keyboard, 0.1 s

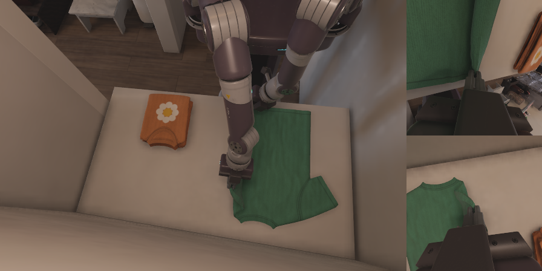R 15 821 128, -14 92 -36, -99 -9 15, 5. L 82 880 430, -51 86 7, -85 -51 13, 4. Base. Camera 916, -9 94 34, 100 9 0

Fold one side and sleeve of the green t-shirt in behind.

R> a4 l1 z2 L> z2
